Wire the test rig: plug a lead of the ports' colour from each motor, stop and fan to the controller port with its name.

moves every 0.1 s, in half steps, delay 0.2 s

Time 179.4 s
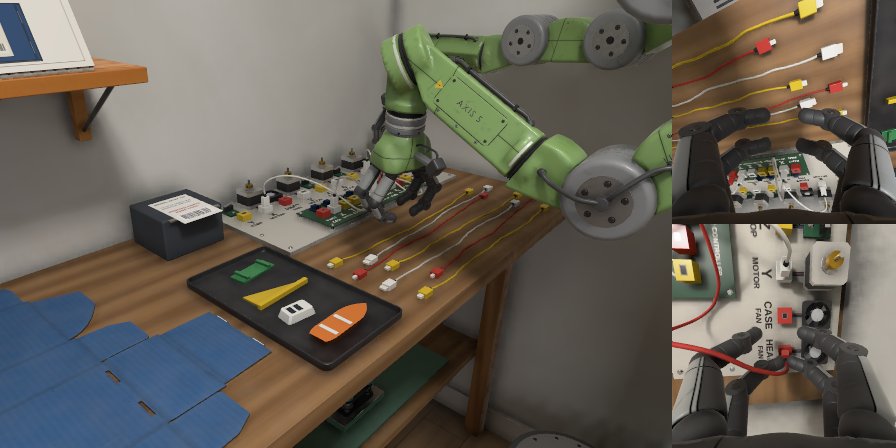C524 R534591573479597490424490564038t519469646i518523647m482511643r482494641e596520521 L523582444499599517413507452027t519521631i518478631m482479630r482521631e579551390

R506532489
hold
hold
R503518494
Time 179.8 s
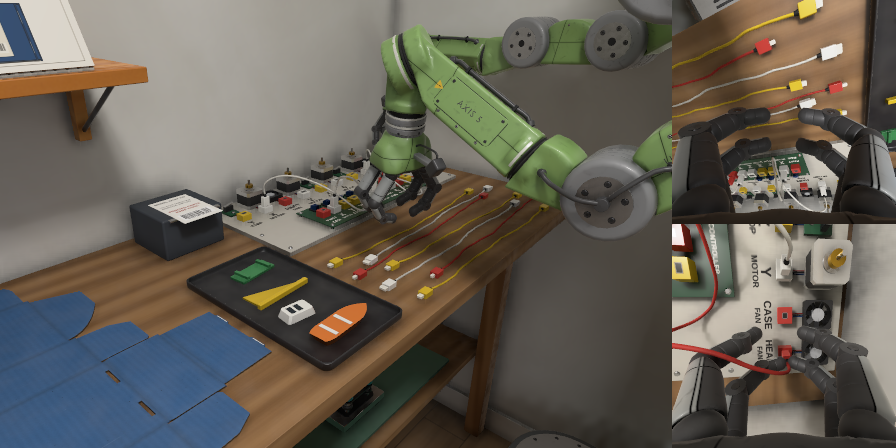C524 R534592572478597491424489564038t519469646i518523647m482512642r482495640e597520520 L523582444499599517413507452027t519521631i518478631m482479630r482521631e578551390

R502506498
R502500498
R503496496
R503496496498500502500
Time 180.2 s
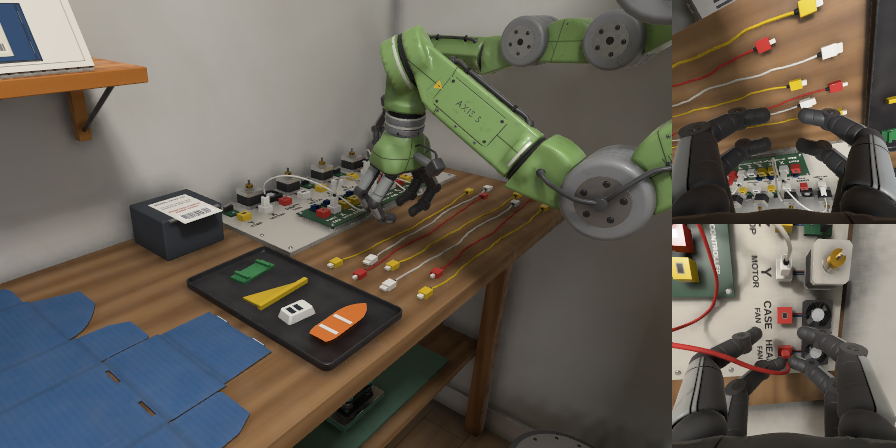C524 R534591573479597489424491564038t519469646i518523647m482511643r482494641e596519521 L523583444499599517413507452027t519521631i518478631m482479630r482521631e578551390

hold
hold
hold
Rt500501498i500505491m500498491r500500492
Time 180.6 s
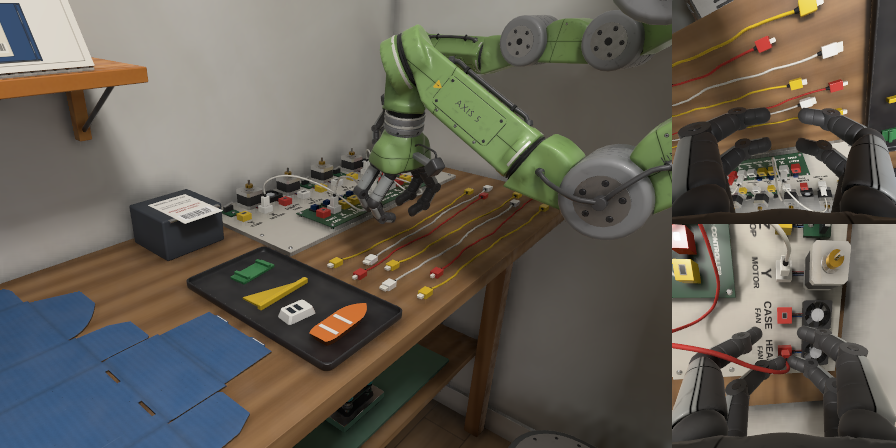C524 R534591573479597488424491565038t519469646i518523647m482511643r482495642e596519521 L523582444499599517413507452027t519521631i518478631m482479630r482521631e579551390

R503494496t500494492i500515492m500532490r500460492
R503486494t500488499i500520501m500543497r500448498
R507476495t500485503i500520506m500540505r500458506
R514460498505500497500m500515508r500486508
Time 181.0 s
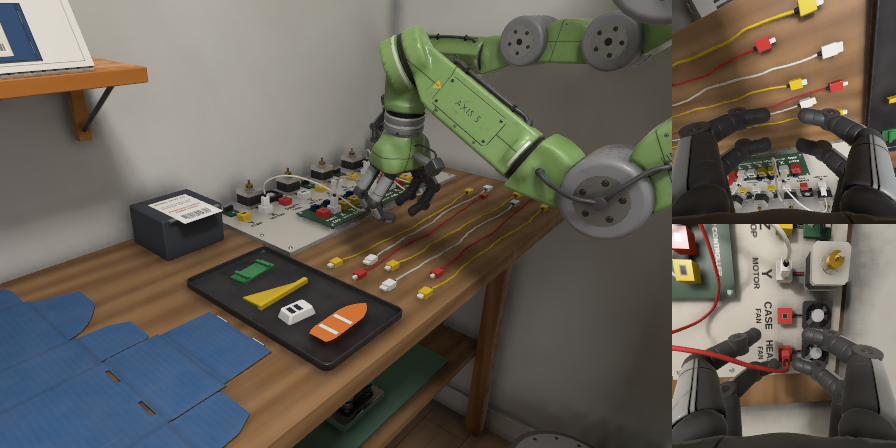C524 R534590572479597488424491564056t519463642i518535641m482535638r482465638e597519521 L523582444499599517413507452027t519521631i518478631m482479630r482521631e579551389

R525440506507500493500i500505502m500499506r500502506e507492491
R534426513512500490500m500493504r500506504
R542418519514500486500
R544414519517500484500
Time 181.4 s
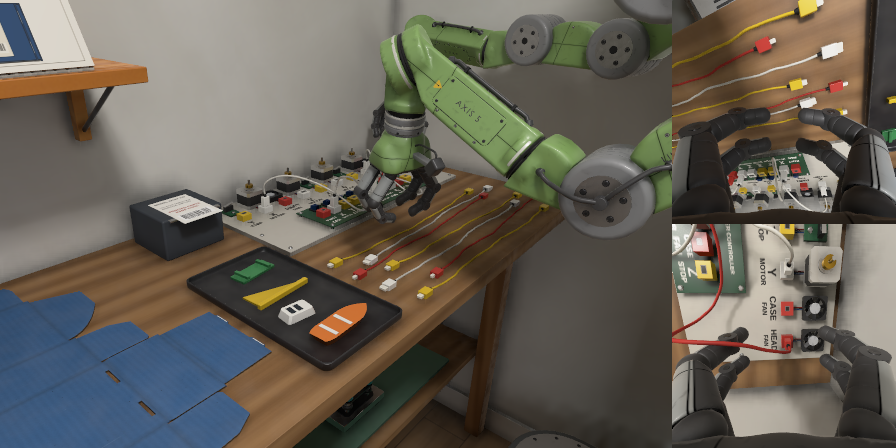C524 R538579574483598494424491564078t519453646i518547646m482549646r482451646e599518519 L523582444499599517413507452027t519521631i518478631m482479630r482521631e579551389

R544414519516500486500r500501500
R535426511512500488500
R525436506507500491500
R512464500
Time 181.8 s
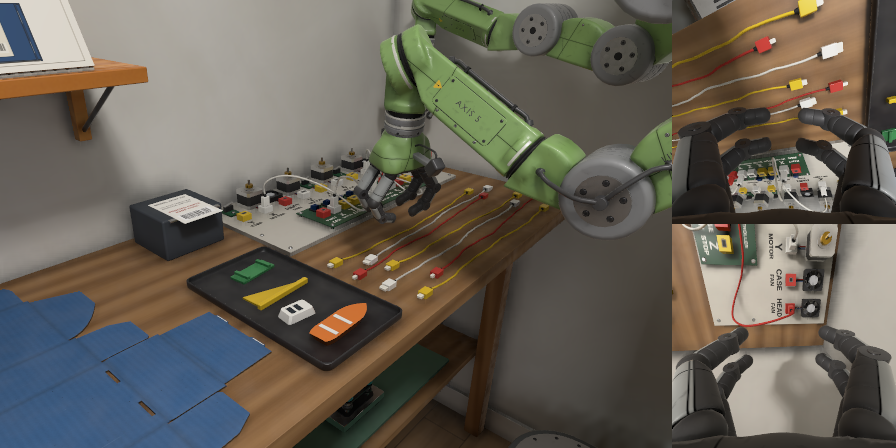C524 R547562578492600504423491563078t519453646i518547646m482547647r482453647e601512517 L523582444499599517413507452027t519521631i518478631m482479630r482521631e579551389

R504486499
R502498498
hold
R505498495 Lt500499500i500501500m500501500r500499500
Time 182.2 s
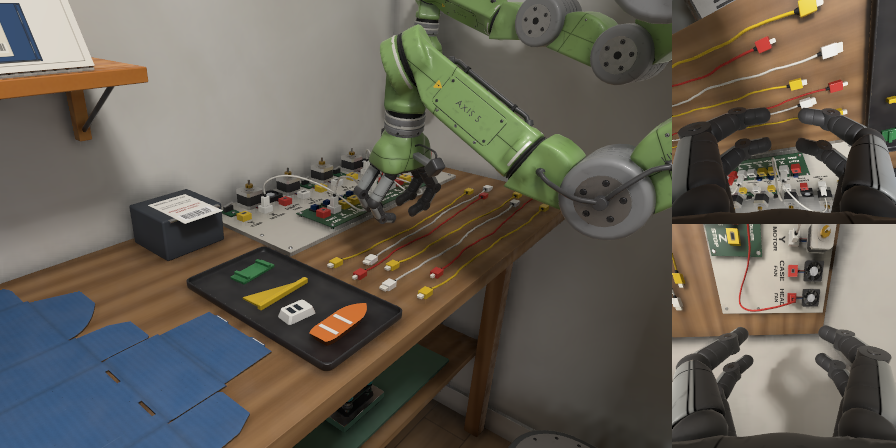C524 R548558579494600506423491563078t519453646i518547646m482547647r482453647e601510516 L523582444499599517413507452027t519521631i518478631m482479630r482521631e579551390

R519498483502500502500 L494498499500490502500
R535496469505500505500 L486500498499476504500i500501500e497494504
R556496450507500509500e553558445 L478500497499462504500e495492503
R572494436508500511500 L472500498499452506500
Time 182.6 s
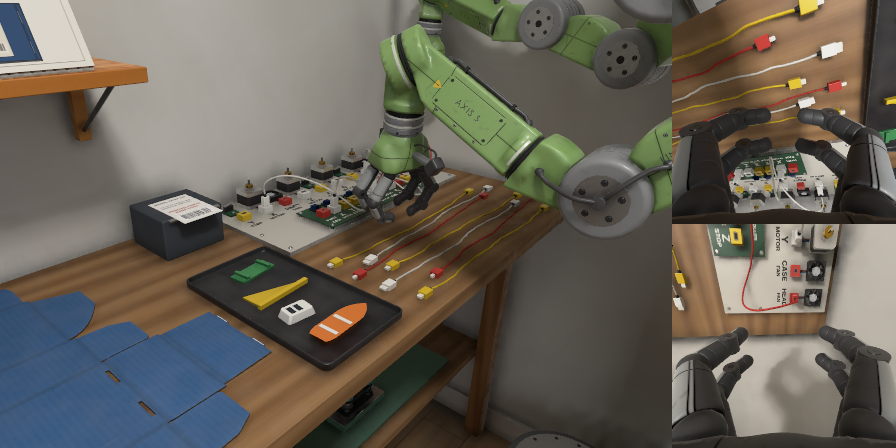C524 R551558577493600507423490563078t519453646i518547646m482547647r482453647e602511515 L521582444497599516415506447025t519520631i518479630m482479630r482521631e579551390

R582496428508498511500 L468500497497446506500
R580494427509494509500e575554420 L468498497499446506500e491496509
R575502422509484507500 L468500497499446508500
R565510419509470505500 L468500495499444508500
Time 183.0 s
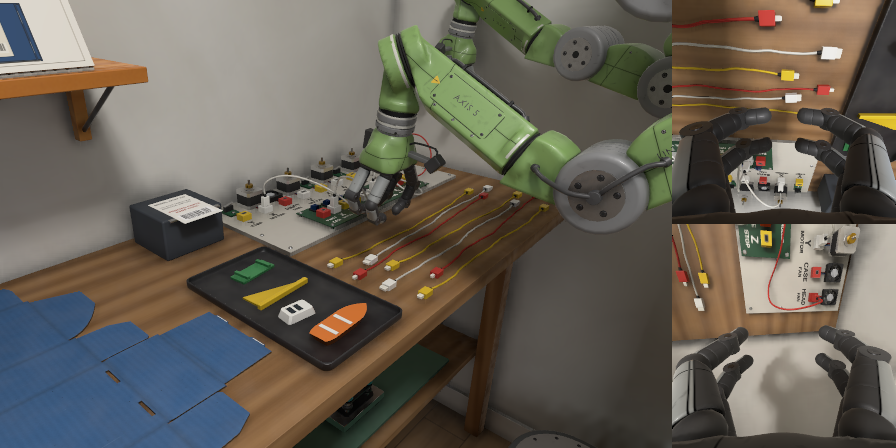C524 R567556562483597515423478560078t519453646i518547646m482547647r482453647e620526496 L514583444488599512442503418025t519520631i518480630m482479630r482520631e577550391

R548516424508458501500 L471498493499444508500
R531524432509448497500 L475500492499444506500
R514528446507444495500 L477500492497444506500
R503528454505444495500 L479498491497444506500
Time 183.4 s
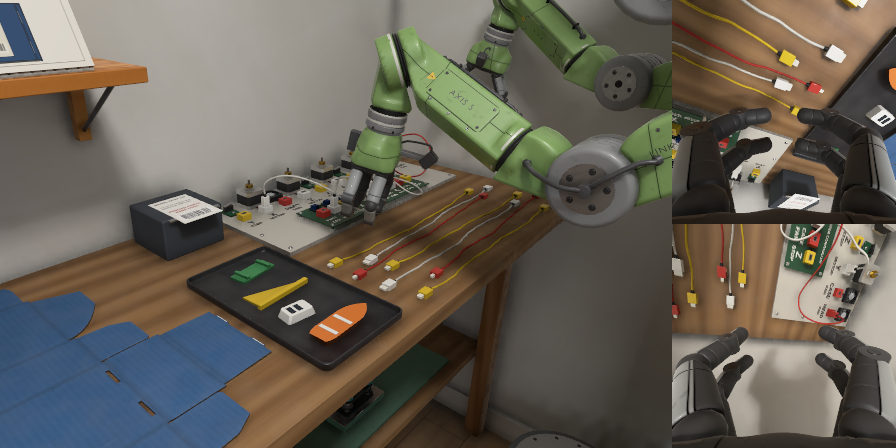C524 R577559546477596517411472535078t519453646i518547646m482547647r482453647e632536481 L508583443480598504480500402025t519520631i518480630m482479630r482520631e575548393

R494528463505444493500 L484498487499444508500
R491528466505446493500e501508494 L484500485499444508500e490498511
R495528465505446493500 L484502485497446506500
R502528458505444495500 L482506485497446506500
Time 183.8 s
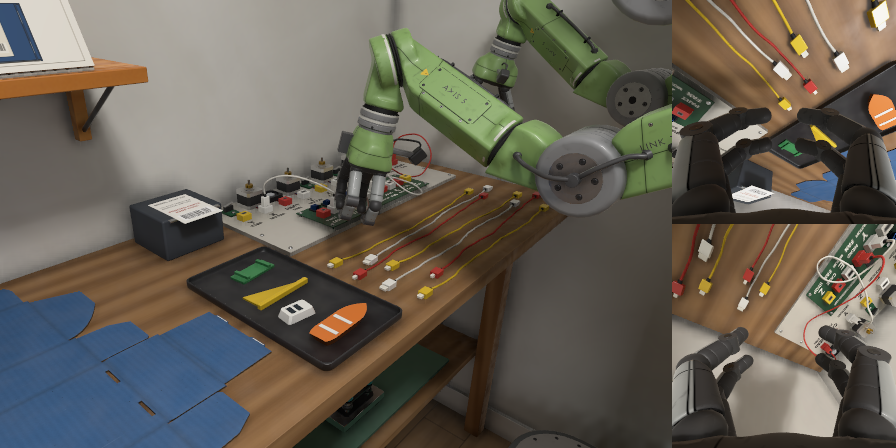C524 R576565538475596511403476496078t519453646i518547646m482547647r482453647e634540477 L504583440476597494520498402025t519520631i518480630m482479630r482520631e573547395

R511528453507444495500 L480516485499444508500
R518526450507446493500 L478528486499444508500
R518528450505446493500 L474544488499448506500
R515528456505446493500 L471556490499456504500
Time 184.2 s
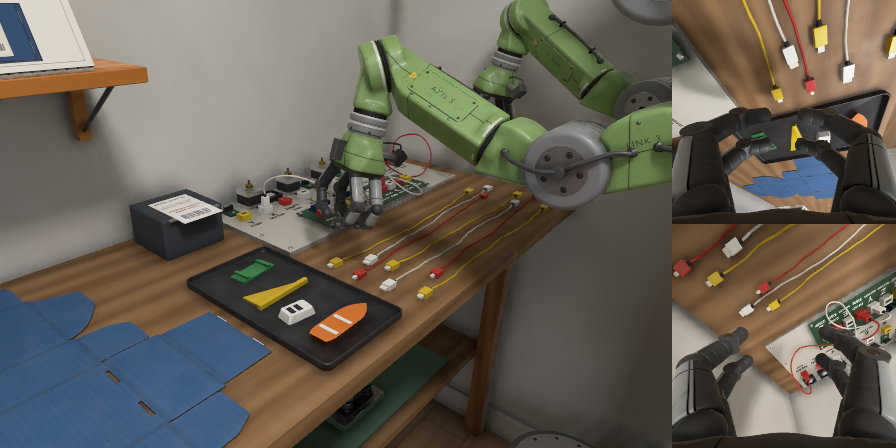C524 R578571529476597506412481457078t519453646i518547646m482547647r482453647e638544472 L499586437477596482557499418025t519520631i518480630m482479630r482520631e569545398

R512528459505446495500 L479546493499472504500
R510526459505446495500 L492528497
R512528459507446493500
R514528462507448493500 L504502499
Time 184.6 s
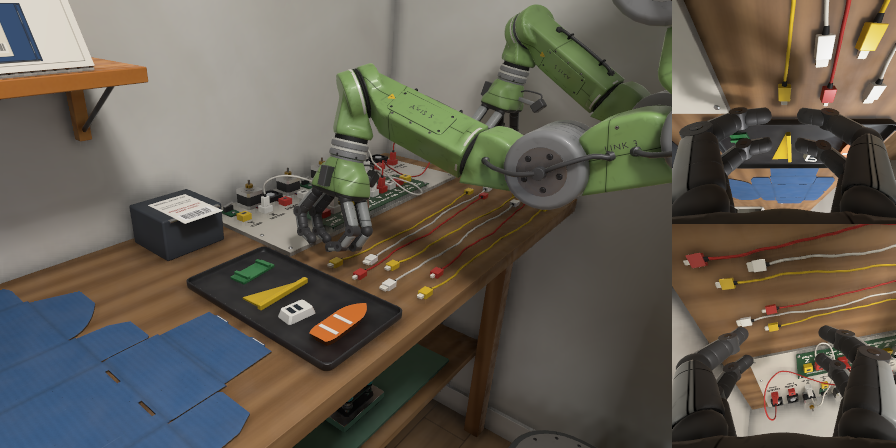C524 R580577520479598501435487425078t519453646i518547646m482547647r482453647e641547467 L494596436480595477574499433025t519520631i518480630m482479630r482520631e566547401

R511522467505456495500
R508516477503468496500
R504508486502482498500
hold
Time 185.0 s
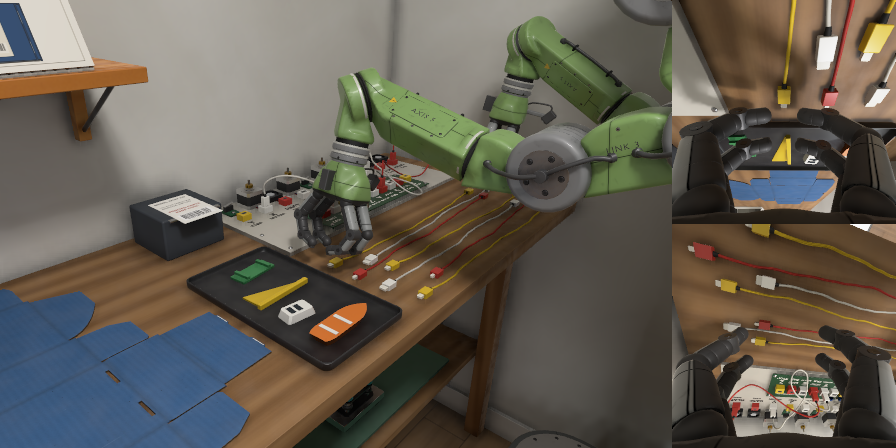C524 R583582513483599500462493408078t519453646i518547646m482547647r482453647e644550464 L495596436479595477574500432025t519520631i518480630m482479630r482520631e566547401

hold
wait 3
R500500500
R500500502
hold
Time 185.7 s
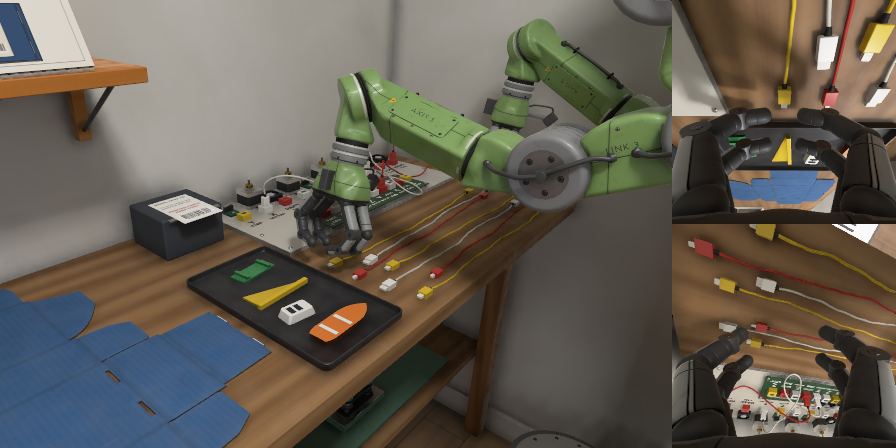C524 R583582513483599500464493407078t519453646i518547646m482547647r482453647e644551464 L495596436479595477574500432025t519520631i518480630m482479630r482520631e566547401

hold
hold
L502508498495498505500
L502518498490498511500
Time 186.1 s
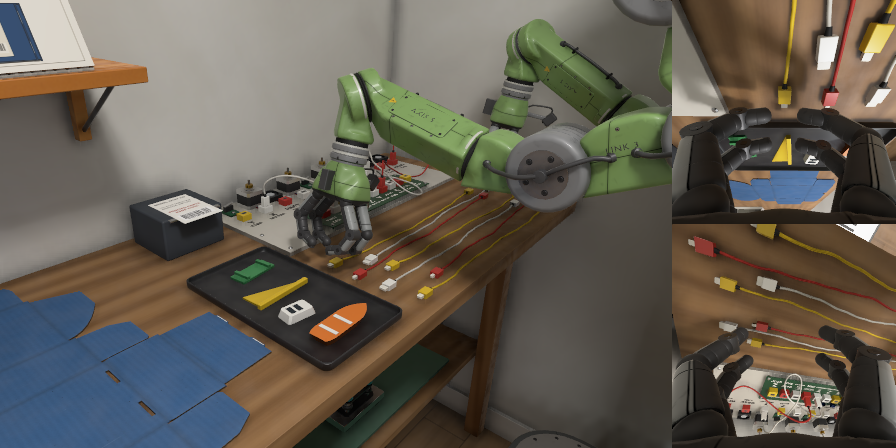C524 R583583513483599500464493407078t519453646i518547646m482547647r482453647e644551464 L495596436479595477574500432025t519520631i518480630m482479630r482520631e566547401

L502522500488498510500
L500522500491500509500
L500520498
L502516498500500502500
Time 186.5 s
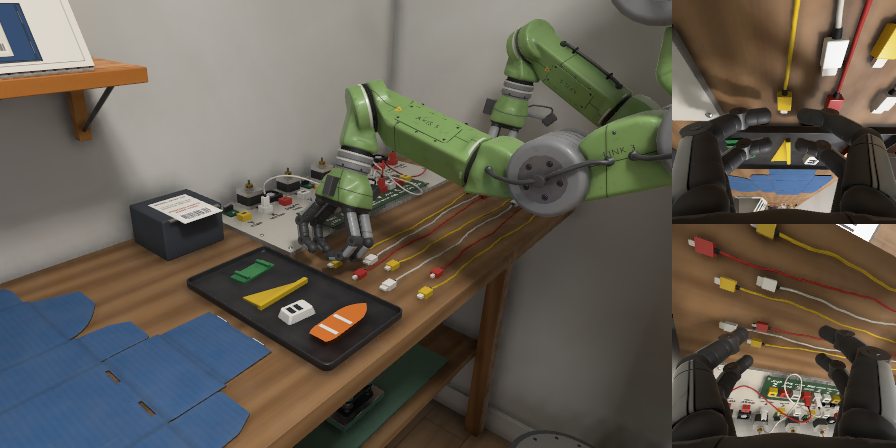C524 R583583513483599500464493407078t519453646i518547646m482547647r482453647e644551464 L495600436474592470574500433025t519520631i518480630m482479630r482520631e567550401

L502512498
L502508500
hold
hold
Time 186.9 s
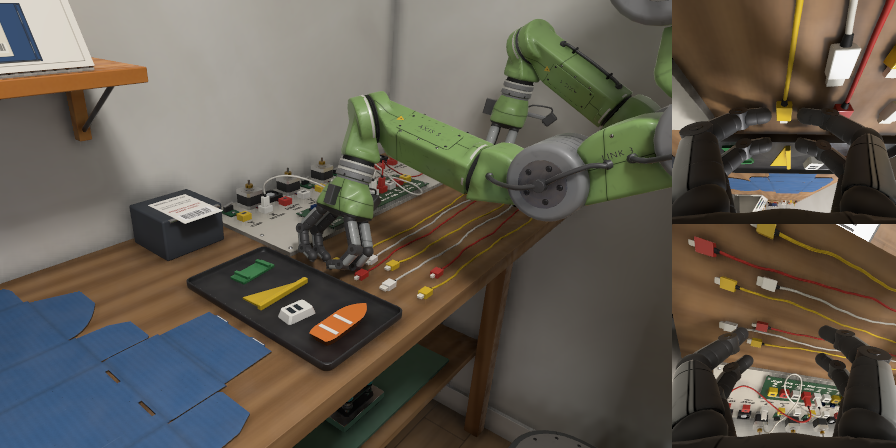C524 R583583513483599500464493407078t519453646i518547646m482547647r482453647e644551464 L495603435473591470574500433024t519520630i518480630m482479630r482520631e567551401

Lt499500500
hold
Lt500498500i500502500m500503500r500497500
Lt500496501i500504501m500505500r500495500
Lr500495500
Lt500497501i500504501m500505500r500495500
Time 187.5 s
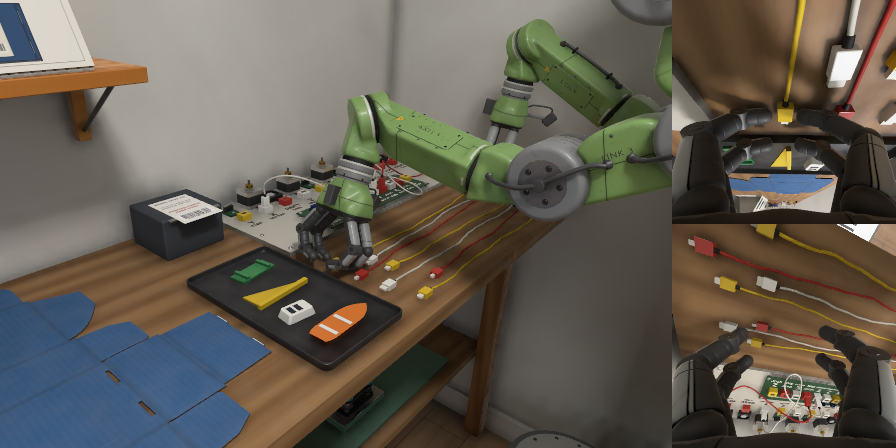C524 R583583513483599500464493407078t519453646i518547646m482547647r482453647e644551464 L495603436473591470574500433020t518518630i518482630m482482630r482518631e567551401

Lt500497500i500505500m500505500r500495500
L500500498i500505500m500505500r500495500
Lt501500500i500502500m500505500r500495500
Rt500510500i500491500m500491500r500509500 Lt500502500i500499500m500505500r500495500
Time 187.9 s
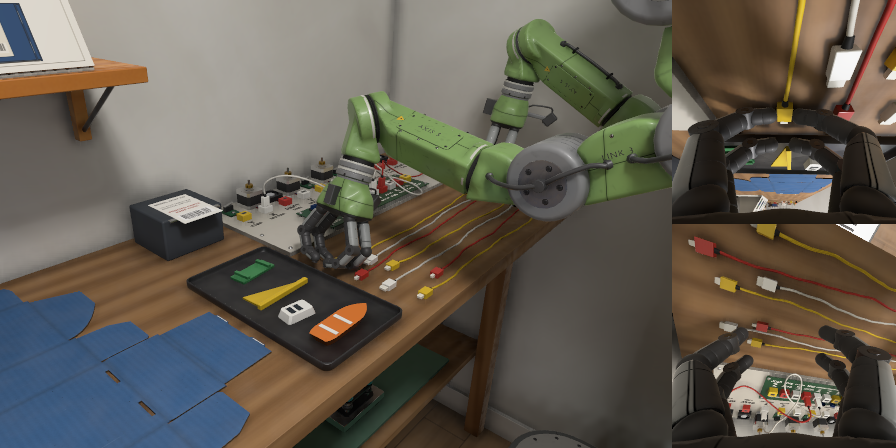C524 R583583513483599500464493407078t519453646i518547646m482547647r482453647e644551464 L495603436473591470574500433013t518515630i518486630m482488630r482512631e567551401

Rt500516500i500486500m500483500r500516501 Lm500505500r500495500
Rm500483500r500516501 Lm500505500r500495500
Rm500485500r500515500 Lt500498500i500502500m500501499r500498499
Rm500488499r500515499 L502500498t500494498i500508497m500506496r500494496
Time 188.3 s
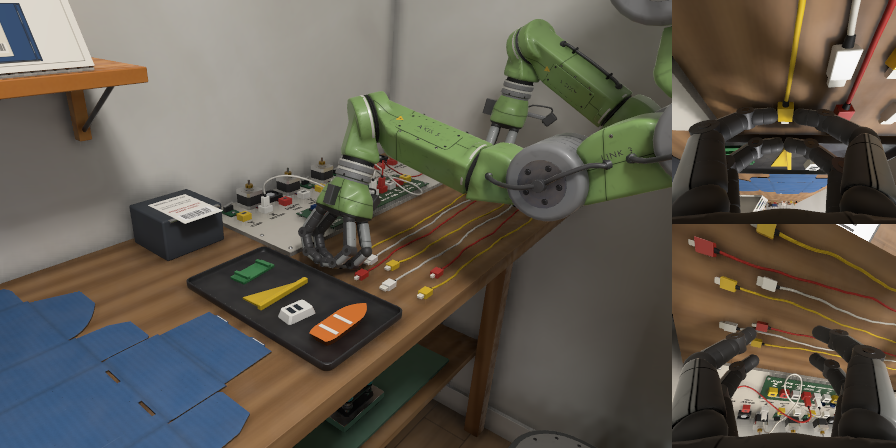C524 R583583513483599500464493407053t519467647i518536646m482533647r482466647e644551464 L495603436473591470574500433014t518516630i518486630m482493631r482507631e567551401

Rm500492500r500512499 Lt500491496i500512494m500510493r500490493
Rm500496500 Li500512494r500490493
Lt500495498i500508496m500506496r500494496
Lt500497499i500505498m500503498r500497498
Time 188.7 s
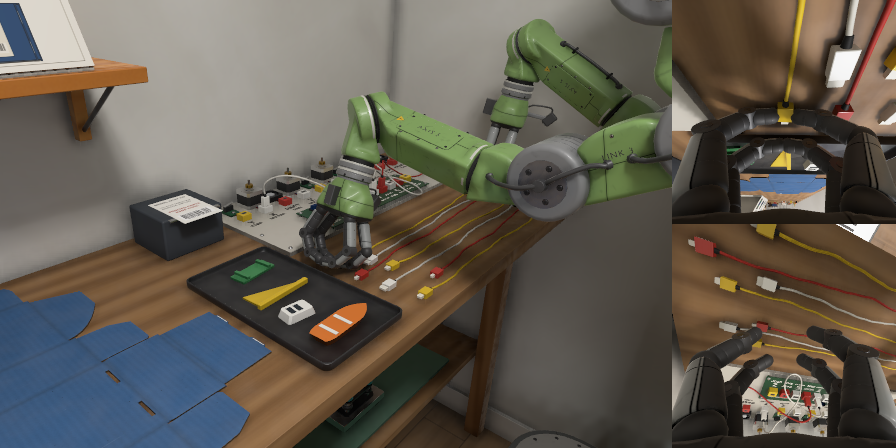C524 R583583513483599500464493407048t519469646i518533646m482522647r482481647e644551464 L495603436473591470574500433010t518513630i518488630m482494629r482506630e567551401

hold
L500500498
Lr500496498
hold
R500498498 L500498498
R491492495496500501500 L500490498
R481484491493500505500 L502476500
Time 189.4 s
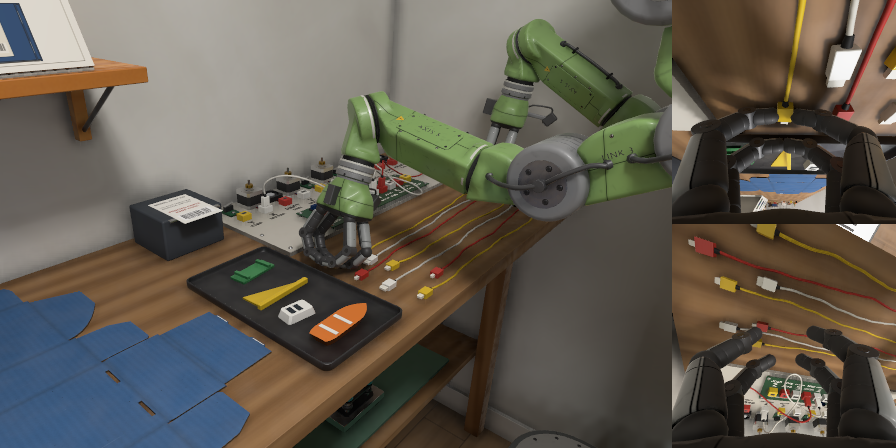C524 R583583513483599500464493407048t519469646i518533646m482521647r482482646e644551464 L495603436473591470574500433011t518514630i518487630m482494629r482506630e567551401

R469474489491498509500 L505448505506500499500
R460468486488498512500 L509424509515502496500
R456464485486500512500 L512408516523502493500i500506497m500504498
R456462483484500512500 L519404523530502490500t500496498i500507497m500505497r500495497e499470494
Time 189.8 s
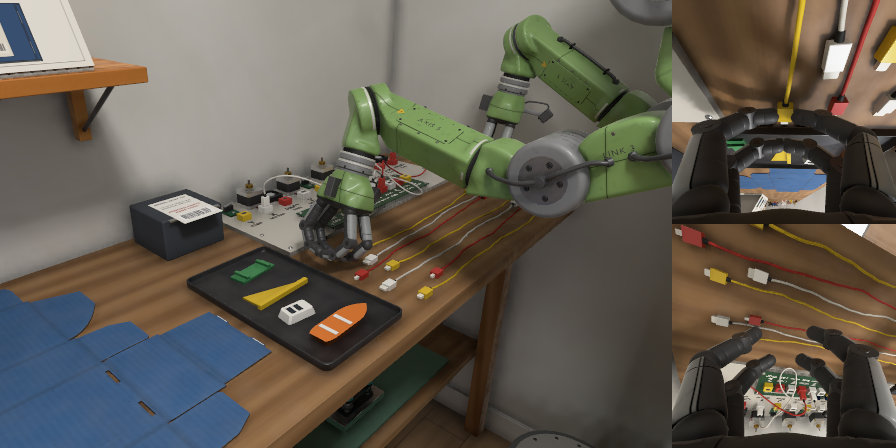C524 R577579511479598494465487407048t519469646i518533646m482521647r482482646e641547467 L495596436473592473574502433011t518514630i518487630m482494629r482506630e568547400

R456462485486500512500e477484521 L530418539538504488500t500495497i500508496m500507496r500493496e499488496
R454464485486500514500e477490521 L540438557545506487500t500494497i500509495m500508496r500492496e503496492
R454464485486500514500 L548464570547506485500i500510494m500509495r500491495e510502489
R456462485486498514500 L555482577549506485500t500493496i500511494r500490494
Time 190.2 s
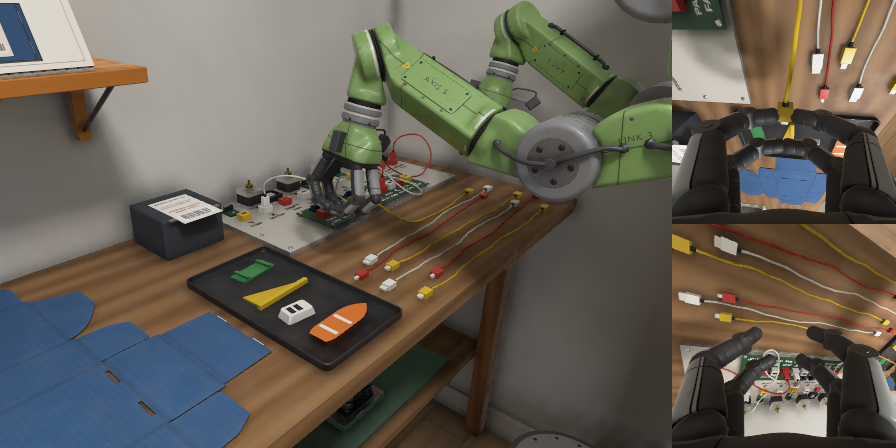C524 R567571508471594484467475409048t519469646i518533646m482521647r482482646e636544471 L500578444479598496573513433010t518514630i518487630m482494629r482506629e568544399

R456464485486498512500 L558496582549506485500
R458466485486500512500 L558504582549506485500
R460476484488500512500 L556510581547506485500m500510494
R464488482488500510500 L556516581545506487500
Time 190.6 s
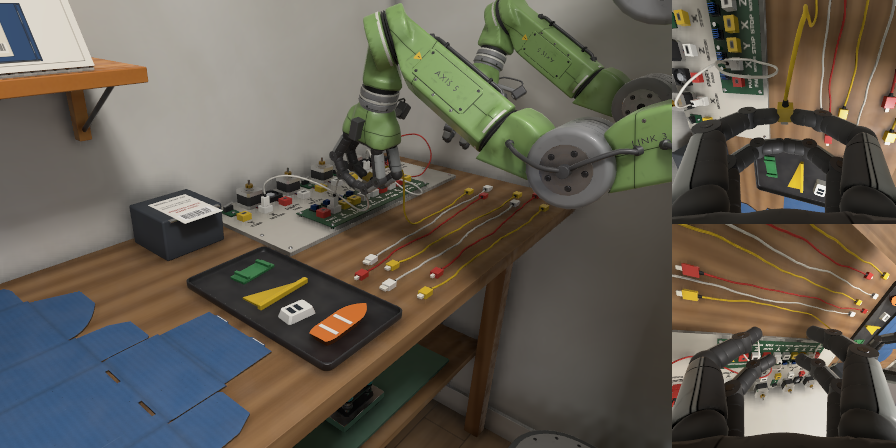C524 R557564505463589474470462412048t519469646i518533646m482521647r482482646e632540475 L512575461489595530572528436010t518513630i518487630m482494629r482506630e572546395

R472500484 L556520581545506487500
R482510487497500504500 L558524582545506487500
R492520489 L556526581542504488500
R496520489500500502500 L555526579542504490500
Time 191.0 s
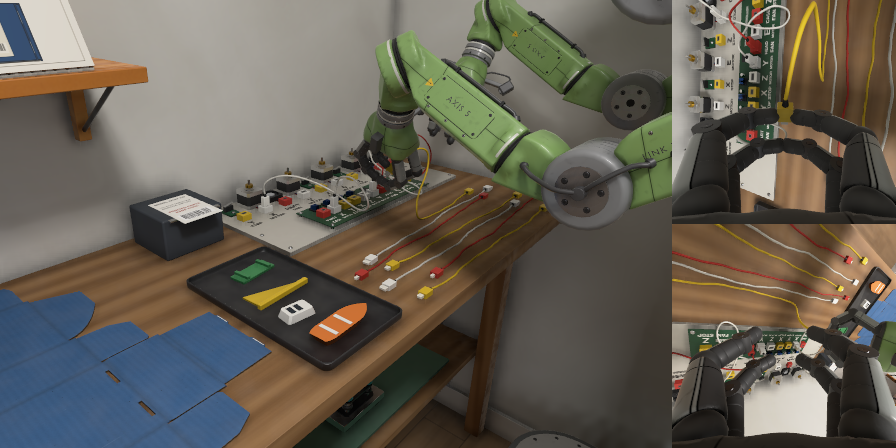C524 R550562501459585468472455415048t519469646i518533646m482521647r482482646e630541476 L523578479500582558573539444010t518513630i518487630m482494629r482506630e577552392

R495518491 L545520564536504491500
R497512493 L533514546526502492500
R499504496 L518508525515502496500
Lt500494497i500510495m500508495r500492495
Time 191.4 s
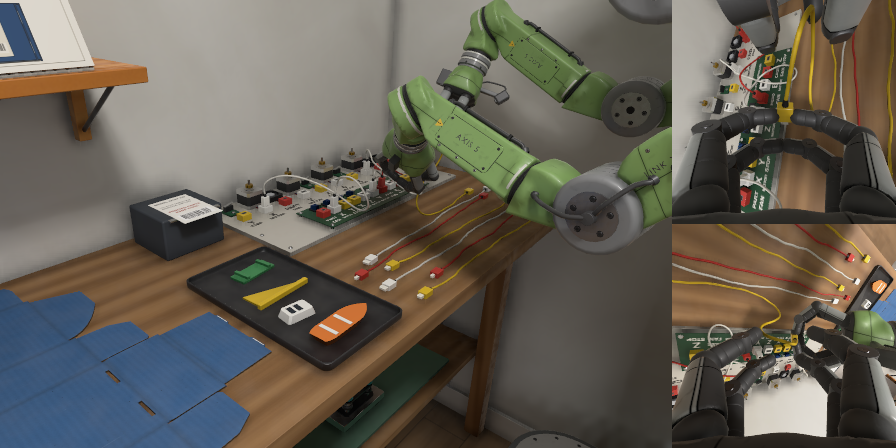C524 R548566500458585468473455415048t519469646i518533646m482521647r482482646e630543475 L534582494507564576574547453010t518513630i518487630m482494629r482506630e579558390

L502500500502500500500t500495498i500509496m500507496r500493496
Lt500498499i500505498m500503498r500497498
R502500498
R501508496498500500500
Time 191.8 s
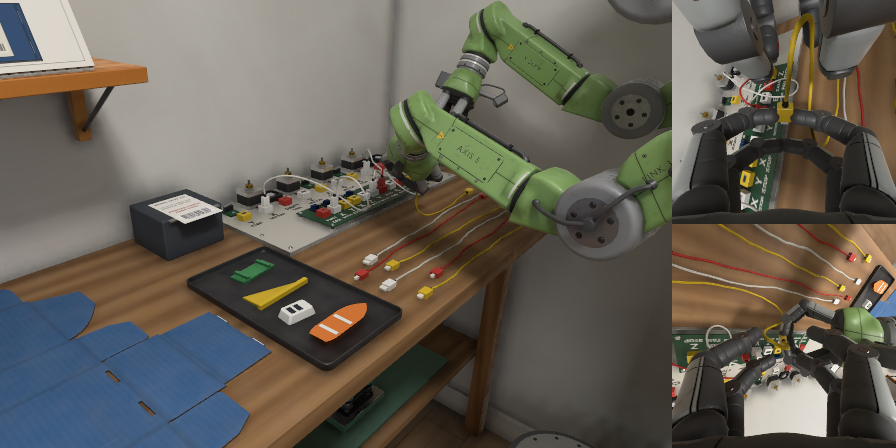C524 R548566499458585468473455415048t519469646i518533646m482521647r482482646e630543475 L535583496508561579575548455010t518514630i518487630m482494629r482506630e579558389

R497516493496500501500 Lm500504498
R494522489495498503500
R494526487495498503500
R494526485 Lt500496498i500506497m500505498r500495498
